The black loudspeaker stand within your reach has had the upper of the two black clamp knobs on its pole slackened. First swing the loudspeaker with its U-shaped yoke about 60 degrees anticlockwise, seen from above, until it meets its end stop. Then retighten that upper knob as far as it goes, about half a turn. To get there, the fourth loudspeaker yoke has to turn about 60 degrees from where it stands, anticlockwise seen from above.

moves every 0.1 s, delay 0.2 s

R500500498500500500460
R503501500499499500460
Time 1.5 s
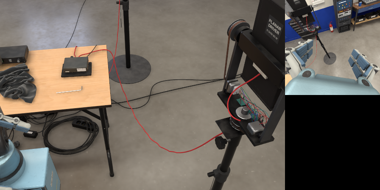C545 R432641340589546504484539409120

R508503502499498500460
R517507505497497501460
R526511508495494501460
R535515512493492501460
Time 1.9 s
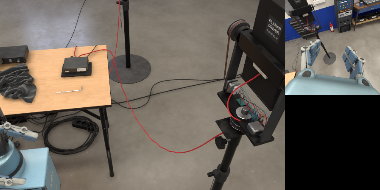C545 R436643342588547506487536408067

R542518515491491501460
R546520517491490500469
R547520517491490500500
R547520517491490500500
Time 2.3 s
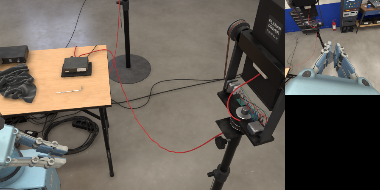C545 R454651348587549511499525403000

R547519518492490500500
R548519517493491500500
R547519517493491500500
R547519517493492500500
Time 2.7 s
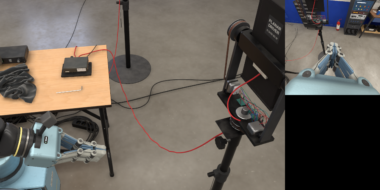C545 R474659356584551517513513402000

R547519517494493500500
R548520517495494499500
R548520517496494499500
R548519517497496499500
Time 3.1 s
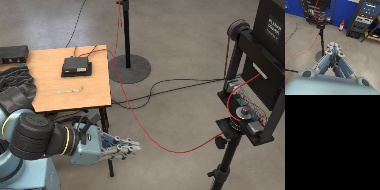C545 R493667362582553521522504403000

R547519517
R547520517
R548520517500500500500
R548520517
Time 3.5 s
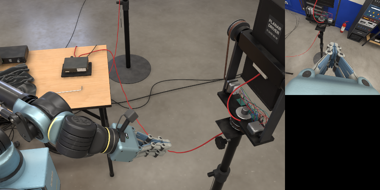C545 R516676371582553523527500404000

R547519517
R547520516
R548521516
R547521516
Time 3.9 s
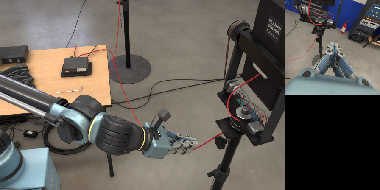C545 R537685378581553523527500404000

R547522516
R547523515
R547523515
R542522514
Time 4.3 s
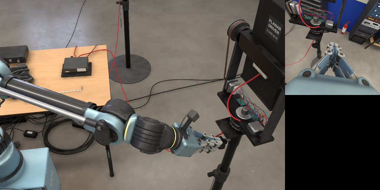C545 R558695385581553523527500404000

R537520511
R527516507
R518511504
R509505502
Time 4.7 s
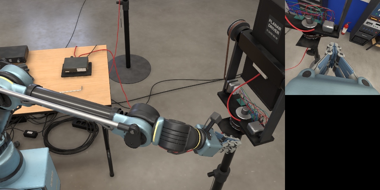C545 R574704390581553523527500404000

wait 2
R500500498
hold
R501500497
hold
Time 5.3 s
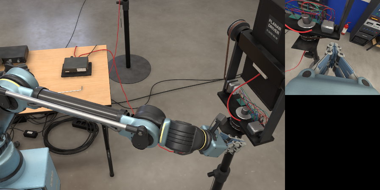C545 R576705391582553523527500404000

hold
hold
R503498503
R507497506
R512497507
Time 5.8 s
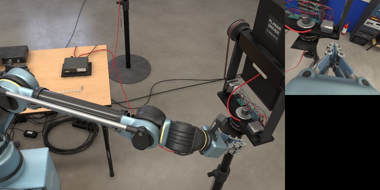C545 R576705390582553523527500404000

R516496505
R517497502500499500500
R517499497500499499500
R518501495501498498500
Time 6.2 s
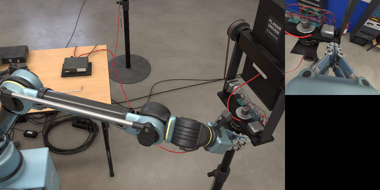C545 R582703393581553523527500404000

R521501495501498497500
R523501497501497496500
R524501502502497495500
R524501505502497495500
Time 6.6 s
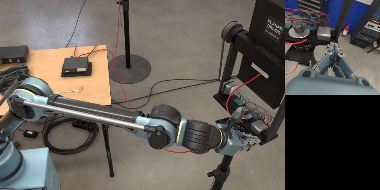C545 R590703392582551526530500405000

R523501508502497495500
R522501510502497495500
R521501512502496496500
R518501512501497496500
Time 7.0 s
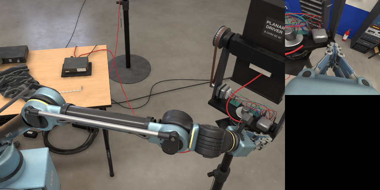C545 R601704395584544531535500406000

R515501511501497496500
R511500509502498497500
R509500507502498498500
R507500507501499498500
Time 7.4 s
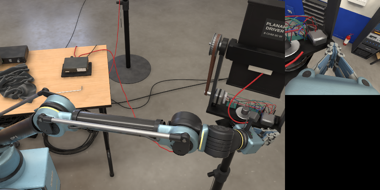C545 R608704400585539536539500408000

R506500506500499498500
R504500505
R504500503
R503500503
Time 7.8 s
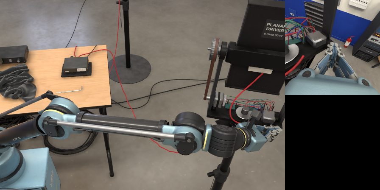C545 R611704403585536538541499409000

hold
hold
R498500496501500500540
R493501488500501500540
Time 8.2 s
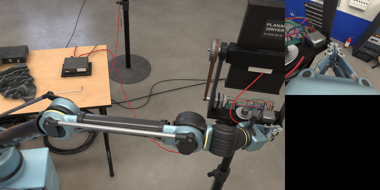C545 R611704403585536537540499409000

R482504477495501497540
R472507471489499494540
R465510472477494488527
R464512477465490482500
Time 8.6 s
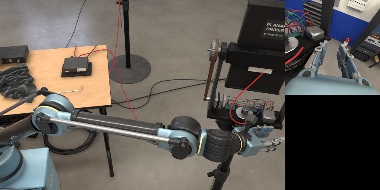C545 R603706396587534534540491409055

R466512485459488479500
R469512489458488479500
R472512494457489480500
R474513497457490481500
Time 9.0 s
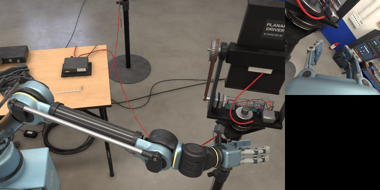C545 R588711389591527531541432439068

R476513499457491481500
R477512500456491481500
R477513502456491481500
R478513504456492482500
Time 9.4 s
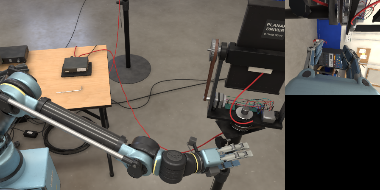C545 R577717389594520528520402501068

R480513506455494482500
R480514508455494482500
R481515510455495483500
R482515511455495483500
